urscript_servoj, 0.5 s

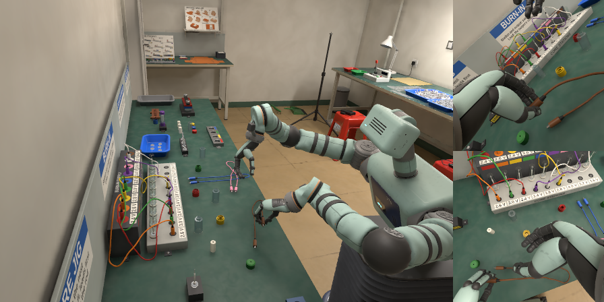R joints 109 47 -41 79 125 -124 148, 649 -59 218, -16 68 -72, 69 -45 -57, 30, tips 13 18 105, 20 61 106, 5 60 106. L joints 121 60 -86 121 73 -82 120, 597 43 104, 23 -16 -96, -97 9 -24, 7, tips 13 -28 104, 21 -48 105, 5 -47 105. Torso joints 71. Base. Camera 788 826 747, -7 -89 -45, -100 5 5
servoj([1.9003, 0.8153, -0.7171, 1.3747, 2.1852, -2.1673, 2.5810]) # right
rq_move(162) # right
set_thumb([0.013, 0.018, 0.105]) # right
set_index([0.020, 0.061, 0.106]) # right
set_middle([0.005, 0.060, 0.106]) # right
servoj([2.1204, 1.0512, -1.5035, 2.1056, 1.2800, -1.4277, 2.0965]) # left
rq_move(233) # left
set_thumb([0.013, -0.028, 0.104]) # left
set_index([0.021, -0.048, 0.105]) # left
set_middle([0.005, -0.047, 0.105]) # left
set_torso([0.071])
set_base([0.000, 0.000, 0.0000])

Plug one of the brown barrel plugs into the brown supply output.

servoj([1.8736, 0.7451, -0.7345, 1.3921, 2.0996, -2.1134, 2.6020]) # right
rq_move(163) # right
servoj([1.9149, 1.0499, -1.4132, 2.1737, 0.6298, -1.4639, 2.4807]) # left
rq_move(255) # left
set_thumb([0.015, -0.044, 0.099]) # left
set_index([0.018, -0.042, 0.103]) # left
set_middle([0.005, -0.040, 0.101]) # left
set_base([0.000, 0.000, 0.0002])
